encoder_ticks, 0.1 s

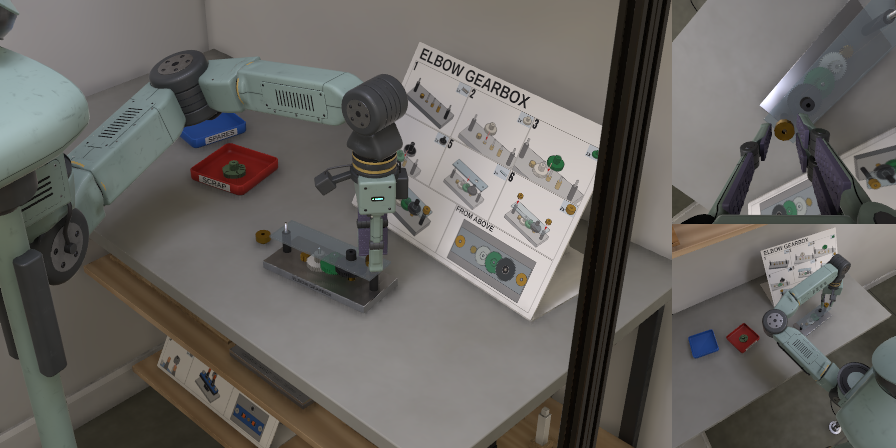R joints -12 100 77 104 77 100 135, 582 -316 85, 0 0 -100, 76 65 0, 31. Torso joints 619. Base. Camera -470 -1032 981, 67 50 -55, 59 -81 -2
1915,3187,2920,3235,2922,3189,3579,31,619,0,0,2048

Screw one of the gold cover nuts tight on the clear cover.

1910,3214,2937,3233,2900,3166,3268,31,619,0,0,2048
